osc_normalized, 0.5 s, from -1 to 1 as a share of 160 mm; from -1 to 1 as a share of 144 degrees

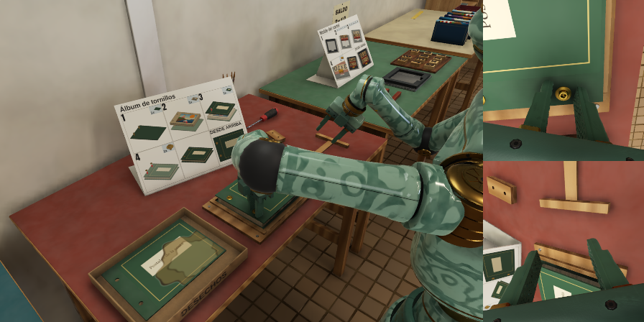R 523 -174 953, 51 8 -85, -84 -16 -52, 54. L 532 198 874, 0 0 -100, -95 32 0, 26. Base. Camera 61 764 1554, 55 -61 -57, -75 -66 -3

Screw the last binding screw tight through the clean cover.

[0.000, 0.000, 0.000, 0.000, 0.000, 0.000, 0.01, 0.002, -0.003, 0.000, 0.000, 0.000, -0.002, 1.00, 0.000, 0.000, 0.000]
